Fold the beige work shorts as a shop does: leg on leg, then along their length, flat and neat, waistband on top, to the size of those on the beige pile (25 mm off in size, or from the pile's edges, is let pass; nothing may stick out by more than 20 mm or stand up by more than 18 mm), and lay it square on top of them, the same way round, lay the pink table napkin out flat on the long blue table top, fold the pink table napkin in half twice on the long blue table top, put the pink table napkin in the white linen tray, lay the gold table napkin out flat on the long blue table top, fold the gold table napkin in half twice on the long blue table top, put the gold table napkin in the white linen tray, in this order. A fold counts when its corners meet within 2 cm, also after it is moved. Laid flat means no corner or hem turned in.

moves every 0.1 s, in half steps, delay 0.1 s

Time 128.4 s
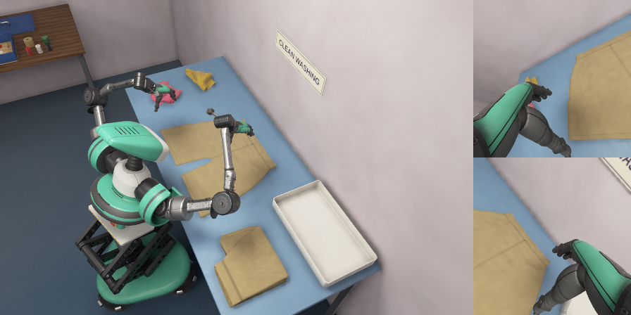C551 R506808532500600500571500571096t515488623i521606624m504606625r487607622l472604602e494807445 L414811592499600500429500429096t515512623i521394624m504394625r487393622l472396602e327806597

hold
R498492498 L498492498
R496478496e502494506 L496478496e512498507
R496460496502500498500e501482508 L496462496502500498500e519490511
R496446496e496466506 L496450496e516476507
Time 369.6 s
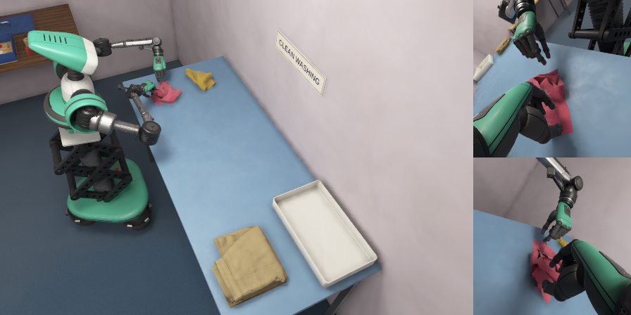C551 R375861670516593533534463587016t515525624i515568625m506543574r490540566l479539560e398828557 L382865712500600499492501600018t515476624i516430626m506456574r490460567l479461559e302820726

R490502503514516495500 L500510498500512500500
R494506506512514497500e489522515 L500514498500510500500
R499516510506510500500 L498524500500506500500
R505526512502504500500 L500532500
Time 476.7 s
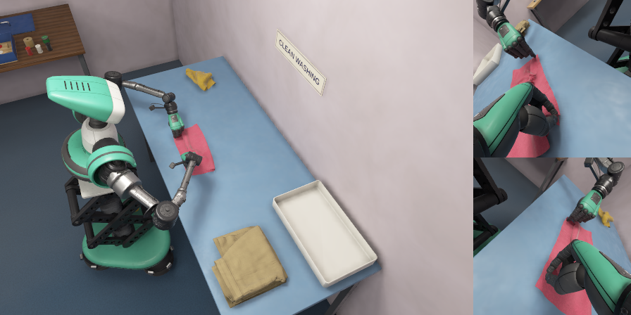C551 R442873537500600501461499592000t515538623i516556624m507543569r490540562l479539555e433818436 L419876597500600499465501593000t512458622i517448623m506455563r490457556l478458551e335822649

R498496502t500488501i499512501m500500502r500501503
R498498502t500489500i499511500m500500502r500500502l500500501
Rm500500501
hold
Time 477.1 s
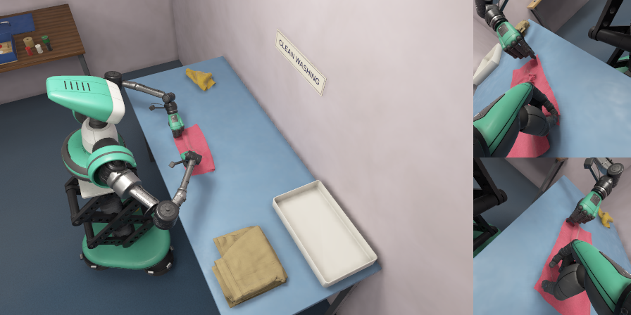C551 R441872538500600501461499592016t515525625i515568626m506543573r490540565l479539559e433818436 L419876597500600499465501593000t512458622i517448623m506455563r490457556l478458551e335822649

hold
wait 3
R500502500
R500504498
R502506498
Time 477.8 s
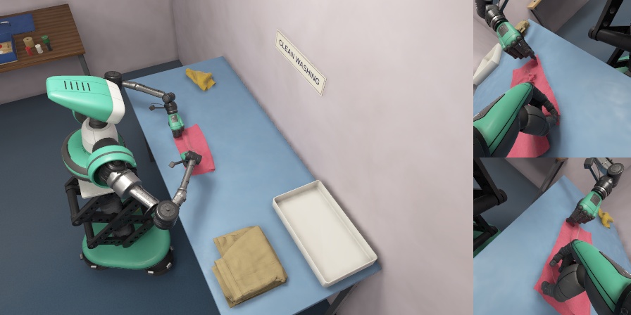C551 R441872538500600501461499592020t515523624i515571626m506543574r490540566l479539559e433818436 L419876597500600499465501593000t512458622i517448623m506455563r490457556l478458551e335822649

R502508498
R502510498
R502510496
R502508496
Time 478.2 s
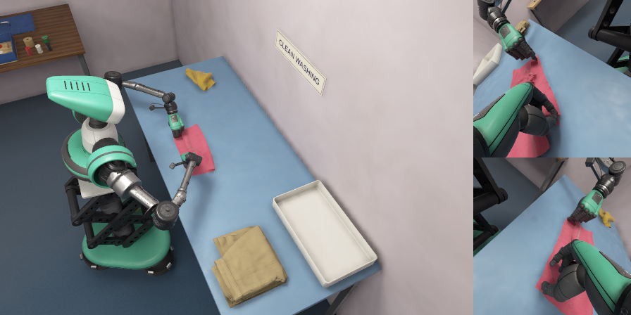C551 R441874538500600501461499592020t515523624i515571626m506543574r490540566l479539559e433819436 L419876597500600499465501593000t512458622i517448623m506455563r490457556l478458551e335822649

R502506498500502502500
hold
hold
hold
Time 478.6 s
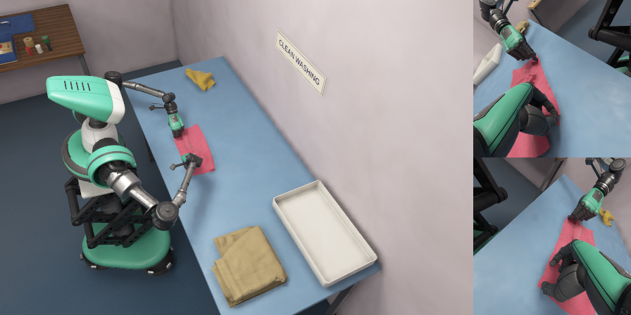C551 R442875537499600501462499592020t515523624i515571626m506543574r490540566l479539559e433819436 L419876597500600499465501593000t512458622i517448623m506455563r490457556l478458551e335822649

R500502500
R500504500
R500508500
R500508500
R500508500
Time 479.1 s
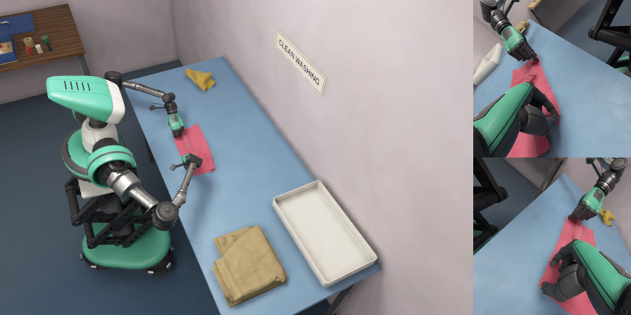C551 R442876537499600501462499592020t515522624i515571625m506543574r490540566l479539559e432819436 L419876597500600499465501593000t512458622i517448623m506455563r490457556l478458551e335822649

hold
R500508500
hold
hold
Ri500501500
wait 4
R500506500t501505499i501496499m500500499r500500499
Rt501511498i501491498m500500497r500500497l500501498
Rt501514497i501487497l501500497
R500506500t501515497i501487497m500500497r500500497l501500497
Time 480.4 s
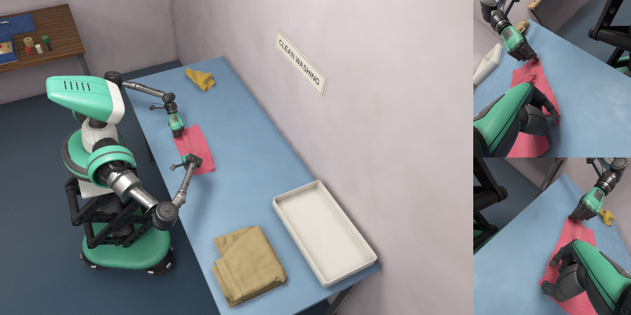C551 R442876537499600501462499592015t515526624i516567624m506543573r490540565l479539559e432820436 L419876597500600499465501593000t512458622i517448623m506455563r490457556l478458551e335822649

Rt501512497i501489497m500500497r500500497l501501498
R500504502t500505499i500495499m500500497r500500497l501500498
R500504502t500499501i500501501m500500497r500500497l500500498
R500506500t499496502i499503502m500500497r500500497l500500498
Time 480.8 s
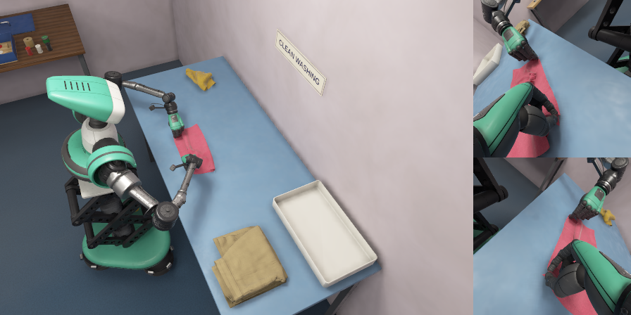C551 R442877537499600501462499592000t516540621i517555621m506543569r490540561l479540555e432820436 L419876597500600499465501593000t512458622i517448623m506455563r490457556l478458551e335822649

Rt499495502i499504502m500500497r500501498l500501498
Rt499494502i499505502m500501498l500501499
Ri499505502m500501500r499502500l500501500
R500508500t499494502m500500502r499501501l500500501
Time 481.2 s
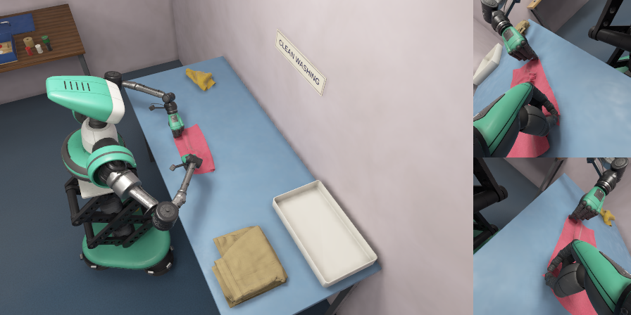C551 R442877537499600501462499592000t516539621i517556623m506544566r491540559l479540553e432820436 L419876597500600499465501593000t512458622i517448623m506455563r490457556l478458551e335822649

Rt499492502i499507502m500499503r500500502l500500502
Rt499490503i499509503m500499504r500498503l500500503
Rt499488503i498511503m500498504r500498504l500500503
R502508500t499489503i498511503m500499504l501499505
R502508500t499488502i498511502m500500502r500500502l501498503
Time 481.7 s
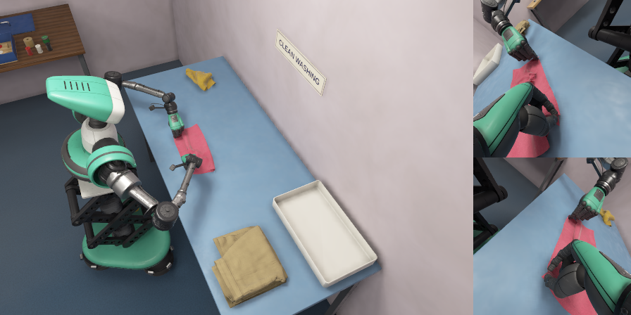C551 R441876537499600501462499592000t516536622i516558624m507543570r490540562l478541556e432820436 L419876597500600499465501593000t512458622i517448623m506455563r490457556l478458551e335822649

Rt499488502i498511501m500501502r500500502
R500508498t500489502i499511501
Rt500491502i499508501m500501502r500501501
Rt500496502i500503501r500501501
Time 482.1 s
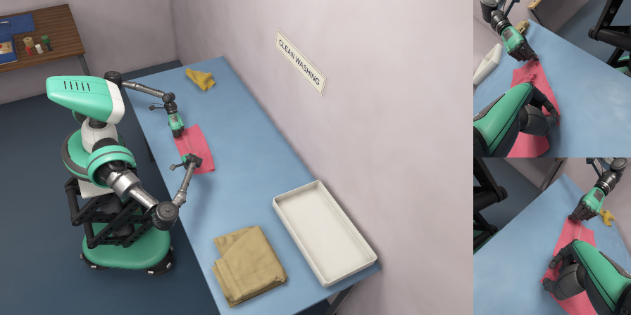C551 R441876538499600501462499592012t515529624i515568625m507543573r490539565l479539559e433820436 L419876597500600499465501593000t512458622i517448623m506455563r490457556l478458551e335822649

R502508498t501505499i501493499m499500500r500501500
Rt501512497i502486497m500500497r500501498l500501498
R500508500t502518494i503480494r500500497l501500497
Rt501517495i502483495m500500497r500500497l501500497
